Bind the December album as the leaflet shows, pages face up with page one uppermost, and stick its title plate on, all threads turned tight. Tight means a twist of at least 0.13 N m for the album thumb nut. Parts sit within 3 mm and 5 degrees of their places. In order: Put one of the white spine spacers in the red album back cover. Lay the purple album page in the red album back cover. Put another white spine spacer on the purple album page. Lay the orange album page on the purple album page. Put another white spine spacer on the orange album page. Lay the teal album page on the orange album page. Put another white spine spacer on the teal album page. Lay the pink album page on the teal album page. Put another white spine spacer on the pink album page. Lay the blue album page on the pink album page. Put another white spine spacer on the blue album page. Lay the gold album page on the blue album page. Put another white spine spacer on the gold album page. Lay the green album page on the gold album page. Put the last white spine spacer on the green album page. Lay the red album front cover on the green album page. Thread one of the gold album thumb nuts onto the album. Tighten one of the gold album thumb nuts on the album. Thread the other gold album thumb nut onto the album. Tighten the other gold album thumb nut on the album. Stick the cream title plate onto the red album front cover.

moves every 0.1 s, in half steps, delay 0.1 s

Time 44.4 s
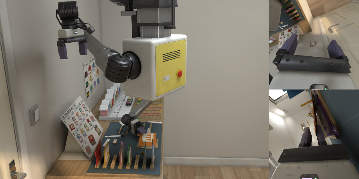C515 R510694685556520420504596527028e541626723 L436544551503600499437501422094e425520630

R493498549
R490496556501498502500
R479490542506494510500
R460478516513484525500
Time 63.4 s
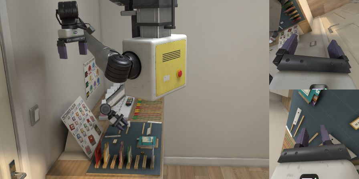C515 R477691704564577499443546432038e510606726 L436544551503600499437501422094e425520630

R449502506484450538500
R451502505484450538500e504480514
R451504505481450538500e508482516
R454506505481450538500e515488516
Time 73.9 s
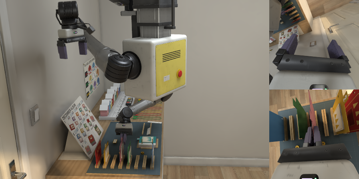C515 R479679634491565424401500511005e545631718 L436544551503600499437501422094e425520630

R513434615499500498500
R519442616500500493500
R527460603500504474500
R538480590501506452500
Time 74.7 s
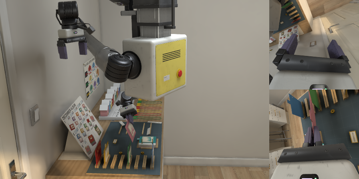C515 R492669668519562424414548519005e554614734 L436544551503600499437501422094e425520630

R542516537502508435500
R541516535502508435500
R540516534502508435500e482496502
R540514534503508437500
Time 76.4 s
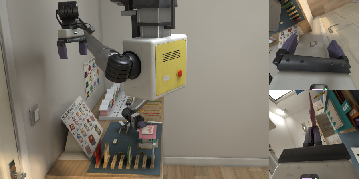C515 R511684685555521419504596528005e546619729 L436544552503600499437501422094e425520630

R497512499
R498510501
R501510502
R500512500
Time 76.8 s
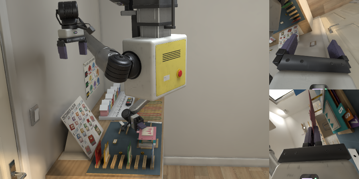C515 R511686685555521419504596527005e545621728 L436544552503600499437501422094e425520630

R500518500
R500524500
R500528500
R502528499
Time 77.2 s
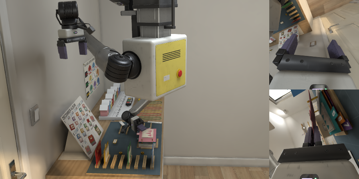C515 R511690685555521419504596527005e543623726 L436544552503600499437501422094e425520630

R500518500
R500508500
hold
hold
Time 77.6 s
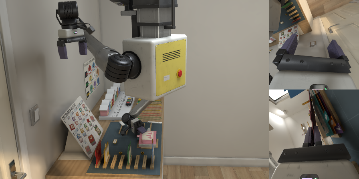C515 R511693684555521419504596528005e542624725 L436544552503600499437501422094e425520630

R500500500500500500510
R500500500500500500509
hold
hold
hold
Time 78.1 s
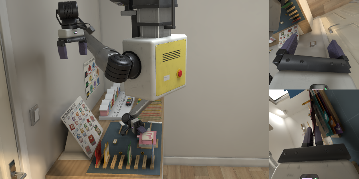C515 R511693684555521419504596528014e542624725 L436544552503600499437501422094e425520630

hold
R499498503500500500518
R498498523
R494498544
R494498558500498500500
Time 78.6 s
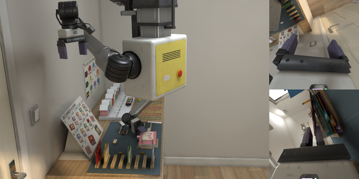C515 R510693687555521419504596528014e541624725 L436544551503600499437501422094e425520630

R497498559498494504500
R507498557496482517500
R518498555494468528506
R527498558492456536500e492474521
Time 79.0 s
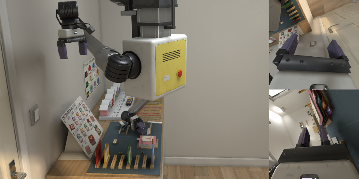C515 R511692699560524424494596526036e539621726 L436544551503600499437501422094e425520630

R528500560490452540500e497470525
R528500563491450541500
R528500563491450541500
R526500564491450541500
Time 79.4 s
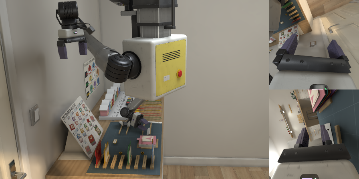C515 R517692712574539445461591511038e540615732 L436544552503600499437501422094e425520630

R523500563490452540500
R525500562490452540500
R524502561490452540500
R522502562491452541500
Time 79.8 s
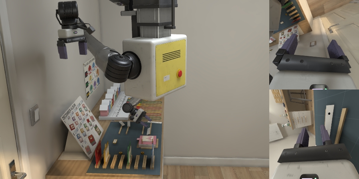C515 R522692725575557468436576487038e547608737 L436544551503600499437501422094e425520630

R521500563491450541500
R522500562491450541500e553456524
R521500560490452540500
R518500559490452540500
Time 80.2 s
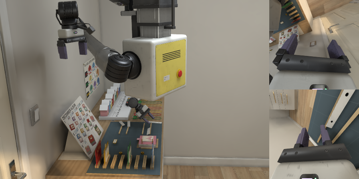C515 R526693737563577488427553457038e558600742 L436544552503600499437501422094e425520630

R518498559491452541500
R518498559491452541500
R518498559491452541500
R516500556491452541500
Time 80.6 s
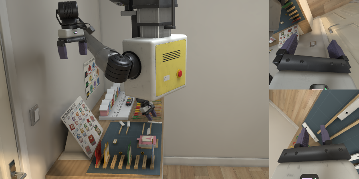C515 R530692750540592500435529430038e572592743 L436544552503600499437501422094e425520630

R517500553490452540500
R512510542490452540500
R504522528490456537500
R500526512494466528500
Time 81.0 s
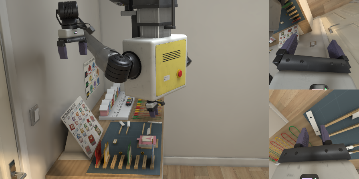C515 R533693760512599502457507410038e582589742 L436544552503600499437501422094e425520630

R498522504496478519500
R498512501498490511500
hold
R500500500
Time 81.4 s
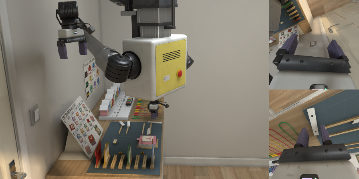C515 R532697761500600500470500405038e583590741 L436544551503600499437501422094e425520630

hold
hold
hold
R500520500500498500492
R500540500e475518502
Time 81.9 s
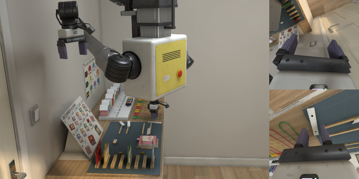C515 R533698761500600500470500405038e582590741 L436544552503600499437501422094e425520630

R499546498e471526499
R497534499502500499500
R502522499
hold
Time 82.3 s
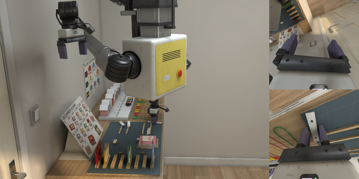C515 R533706760500600500471500404030e578595741 L436544551503600499437501422094e425520630

R500502500
R500500500500500500470
hold
hold
